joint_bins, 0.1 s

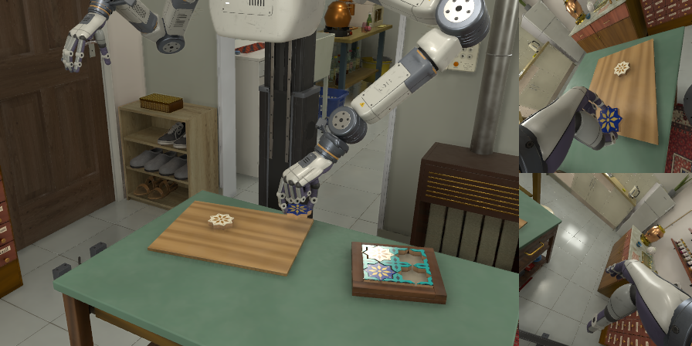R joints -33 37 46 144 56 -86 8, 318 -396 328, 0 0 -100, 100 0 0, 96, tips 15 -12 123, 21 106 124, 4 106 125, -13 107 122, -28 104 102. L joints 43 74 -102 113 -3 -16 63, 337 283 78, 0 0 -100, -76 65 -1, 30, tips 15 -16 124, 15 -77 125, 7 -45 63, -11 -42 56, -22 -42 51. Torso joints 771. Base. Camera 1331 804 631, -78 -49 -39, -54 84 1

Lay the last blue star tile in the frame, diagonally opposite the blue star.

128 128 128 128 128 128 128 255 128 128 128 128 128 128 128 128 128 128 128 128 128 128 128 128 135 128 119 129 143 125 39 128 128 128 128 128 128 128 128 128 128 128 128 128 128 128 128 128 128 128
